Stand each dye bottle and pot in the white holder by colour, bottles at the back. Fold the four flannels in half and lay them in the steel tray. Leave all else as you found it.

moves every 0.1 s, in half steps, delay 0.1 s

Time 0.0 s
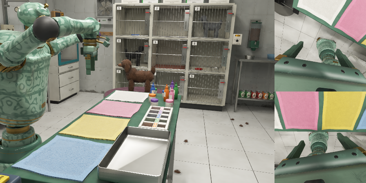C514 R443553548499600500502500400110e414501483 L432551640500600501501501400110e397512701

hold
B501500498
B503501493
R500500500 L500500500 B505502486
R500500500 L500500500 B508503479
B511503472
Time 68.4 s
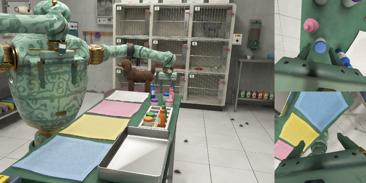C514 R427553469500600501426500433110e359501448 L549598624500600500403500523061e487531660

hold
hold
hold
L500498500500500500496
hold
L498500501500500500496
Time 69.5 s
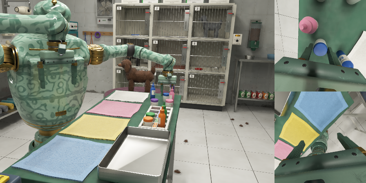C514 R427553469500600501426500433110e359501448 L549600624500600500403500523045e488532659

L500498500500500500496
L498498501
L498500501500500500496
hold
L500498500
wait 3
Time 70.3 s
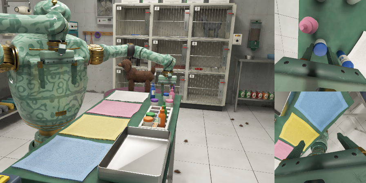C514 R427553469500600501426500433110e359501448 L549601624499600500403500523043e488532659

L498476501
L498452501
L498430501
L500416500e496496502
L498406501e498498501
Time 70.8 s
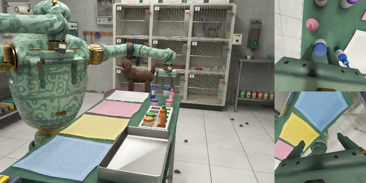C514 R427553469500600501426500433110e359501448 L549589624500600500403500523043e487530660

L496402495500500500500
L486412475
L473432451
L462464427
L455490413
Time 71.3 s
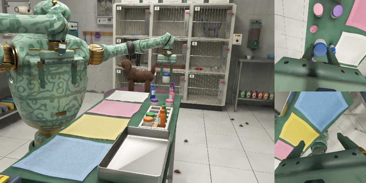C514 R427553469499600501426500433110e359501448 L545567617501600500403501523043e488528659

L452502408
L452506408
L457510403
L465514402
L471518401
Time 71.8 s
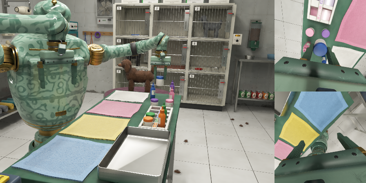C514 R427553469500600501426500433110e359501448 L534568591501600500403501523043e495529652

L476520401
L477520400
L477518400e545528417
L477518403e538522420
L477520403500500500500
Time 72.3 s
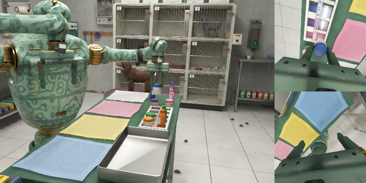C514 R427553469500600500426500433110e359501448 L528574563501600500403501523043e509538633

L477526405
L479532408
L483542426
L485550445
L489548463
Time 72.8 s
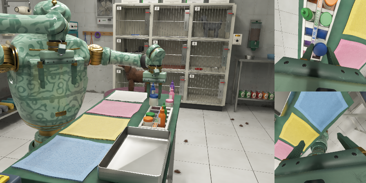C514 R427553469500600501426500433110e359501448 L523584540501600501403500523043e516545611

L493538477
L497520488
hold
hold
hold
hold
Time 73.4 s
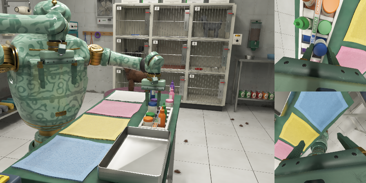C514 R427553469500600501426500433110e359501448 L522591535501600500403501523043e515550605

L501502502
L501506502
L498508501499500503500
L498508501
L499508503
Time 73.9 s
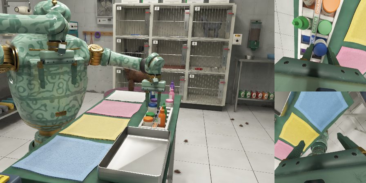C514 R427553469500600501426500433110e359501448 L522592535499600500403499523043e515550606

L500510500
L500510500
L498510501
L498510501
L500510500
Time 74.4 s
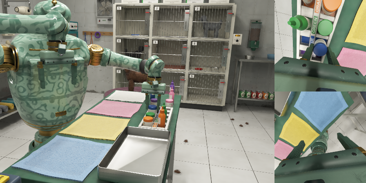C514 R427553469500600501426500433110e359501448 L522595535499600500403499523043e515552606

L500508500
L498508501
L498510501
L498510501
L501508502
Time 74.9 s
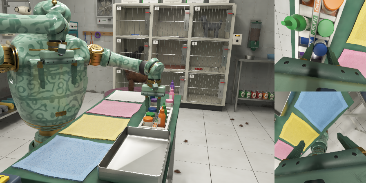C514 R427553469500600501426500433110e359501448 L522599535499600500403499523043e515554606

L501508502
L498508501
L498498501
hold
hold
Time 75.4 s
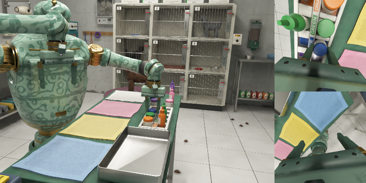C514 R427553469499600501426500433110e359501448 L522599535499600500403500523043e514554606

hold
hold
hold
L500500500500500500515
hold
L498498501
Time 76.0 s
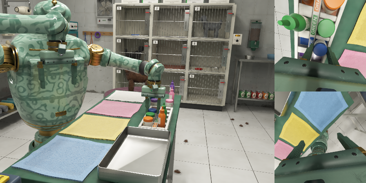C514 R427553469500600501426500433110e359501448 L522600535499600500403499523043e514554606

hold
hold
hold
L500478500
L501456502
L499436503
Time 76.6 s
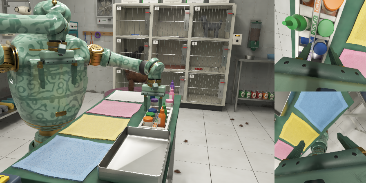C514 R427553469500600501426500433110e359501448 L522596535499600500403499523058e515553606

L497422504
L500416513501502497500
L501418530
L503444558
L505472582
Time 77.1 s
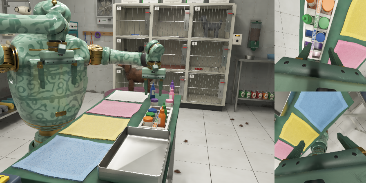C514 R427553469500600501426500433110e359501448 L522575542501600500403501523058e516540611

L507490594
L506498599
L506500599
L506500597500500500497
L506502597500500500497
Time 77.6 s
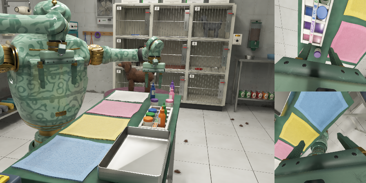C514 R427553469500600501426500433110e359501448 L523574566501600500403501524058e510537632

L506500597
L507500596
L507500596
L508500598
L507498596
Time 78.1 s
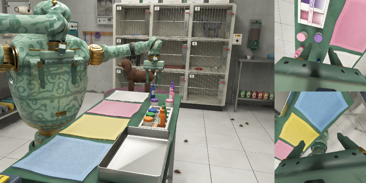C514 R427553469500600501426500433110e359501448 L525574592500600500403501524055e493529654

L506500597e434488548
L506500597e436496543
L507504596e443500533
L508506593e446504530
L506510583e454508524
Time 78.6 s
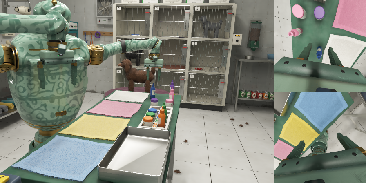C514 R427553469500600501426500433110e359501448 L526575619500600499403500524055e475526667

L503514573e462510518
L503512558
L503508540
L501504522
hold
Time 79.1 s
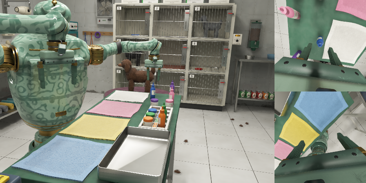C514 R427553469500600501426500433110e359501448 L527578635500600499403500524055e466529671

hold
hold
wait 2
L499500498
hold
hold
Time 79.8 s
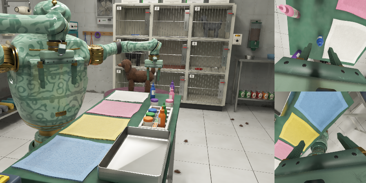C514 R427553469500600501426500433110e359501448 L527578635500600500403500524055e466529671

hold
L500512500
L500528500
L500544500501498497500
L500556500501498497496e497526504
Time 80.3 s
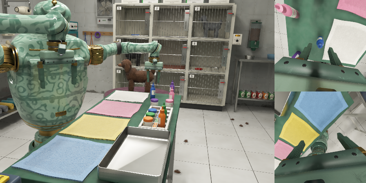C514 R427553469500600501426500433110e359501448 L527584635500600500403500523055e465530672

L500560500e499530503
L500560500e502524499
L500546500500500500497e502516499
L500528500e500510500
L498512501
